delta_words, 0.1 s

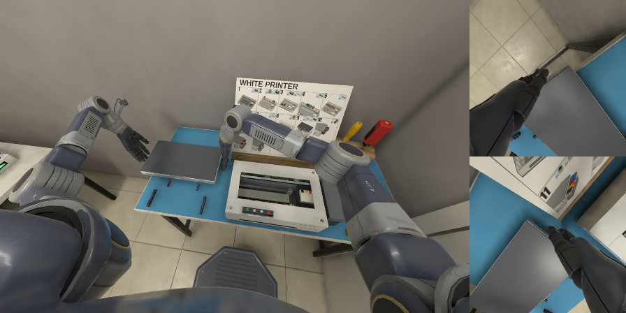R -107 515 417, -86 50 13, 49 87 -7, 30, tips 55 104 75, 27 143 97, 4 154 102, -17 139 104, -40 123 85. L -362 537 457, 86 50 -13, 49 -87 -7, 30, tips 56 -104 74, 26 -144 97, 4 -153 102, -17 -145 98, -39 -120 88. Base. Camera 1430, 0 80 60, 100 0 0

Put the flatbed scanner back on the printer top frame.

R left 7 down 20 away 1 tipaway 0t500500500i499500500m500500501r500505494l500500500 L right 14 near 3 tipaway 0 open 1t501500500i500500500r499499500l499498497 B500500500
